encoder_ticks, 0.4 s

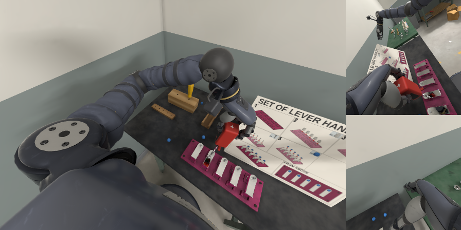R joints 52 62 -13 56 71 -71 36, 616 -613 1128, 38 57 -73, 70 -69 -17, 96, tips 15 -12 123, 21 106 124, 4 106 125, -13 107 122, -28 104 102. L joints 71 30 -56 126 83 -83 12, 372 0 1127, -1 0 -100, -22 98 0, 36, tips 15 -20 124, 24 -71 125, 6 -71 125, -10 -43 56, -22 -42 51. Torso joints 753. Base. Head 35 52. Camera 110 43 1458, 50 35 -79, 57 -82 0
2641,2756,1905,2686,2861,1239,2463,96,15,-12,123,21,106,124,4,106,125,-13,107,122,-28,104,102,2861,2389,1413,3482,2990,1102,2189,36,15,-20,124,24,-71,125,6,-71,125,-10,-43,56,-22,-42,51,753,0,0,2048,2446,2641

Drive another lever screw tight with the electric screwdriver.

2645,2755,1904,2682,2859,1238,2462,96,15,-12,123,21,106,124,4,106,125,-13,107,122,-28,104,102,2853,2391,1410,3477,2993,1104,2177,21,19,-53,113,22,-55,121,6,-56,120,-10,-43,55,-21,-42,51,753,0,0,2048,2446,2641
